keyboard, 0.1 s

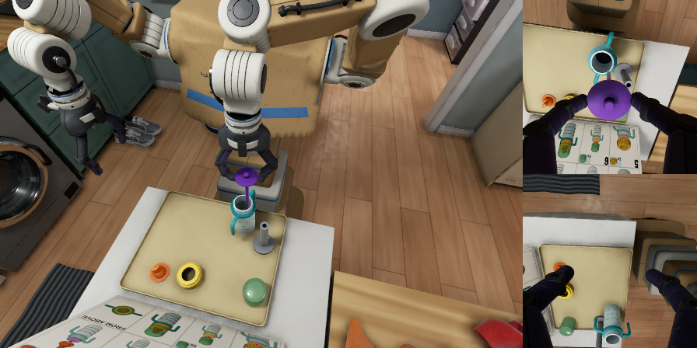R -339 463 407, 0 100 0, 24 0 97, 80, tips 0 -49 146, 0 48 147. L -26 456 340, 0 100 0, 100 0 -6, 44, tips 0 30 146, 0 -31 147. Base. Camera 722, 1 80 60, 100 -1 0

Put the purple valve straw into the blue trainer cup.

L> a4 f2 w4 x15
